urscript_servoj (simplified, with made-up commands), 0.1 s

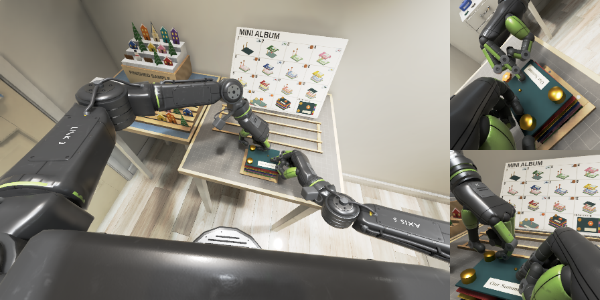R joints 28 70 -77 136 -40 -43 139, 378 -135 63, 38 65 -66, 91 -17 37, 0, tips 21 44 80, 17 50 125, 6 44 74, -10 40 66, -22 39 60. L joints 81 15 -95 80 113 -57 -57, 434 -64 56, 0 0 -100, 36 93 0, 17, tips 17 -24 107, 17 -70 107, 6 -43 74, -10 -40 66, -22 -39 60. Torso joints 392. Base. Head 5 57. Camera 92 4 548, 55 5 -84, 9 -100 0
right: servoj([0.4912, 1.2204, -1.3518, 2.3661, -0.6899, -0.7419, 2.4173])
right: rq_move(255)
right: set_thumb([0.021, 0.044, 0.080])
right: set_index([0.017, 0.050, 0.125])
right: set_middle([0.006, 0.044, 0.074])
right: set_ring([-0.010, 0.040, 0.066])
right: set_little([-0.022, 0.039, 0.060])
left: servoj([1.4112, 0.2681, -1.6583, 1.3951, 1.9788, -1.0008, -0.9958])
left: rq_move(209)
left: set_thumb([0.017, -0.024, 0.107])
left: set_index([0.017, -0.070, 0.107])
left: set_middle([0.006, -0.043, 0.074])
left: set_ring([-0.010, -0.040, 0.066])
left: set_little([-0.022, -0.039, 0.060])
set_torso([0.392])
set_base([0.000, 0.000, 0.0000])
set_head([0.0860, 0.9873])

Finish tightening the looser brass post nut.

right: servoj([0.4917, 1.2182, -1.3538, 2.3612, -0.6851, -0.7409, 2.4151])
right: set_index([0.015, 0.055, 0.126])
left: servoj([1.3907, 0.2120, -1.6201, 1.2900, 2.0274, -1.1422, -1.1958])
left: rq_move(222)
left: set_thumb([0.018, -0.029, 0.107])
left: set_index([0.018, -0.065, 0.108])
left: set_ring([-0.010, -0.040, 0.065])
left: set_little([-0.021, -0.039, 0.060])
set_base([0.000, 0.000, 0.0002])
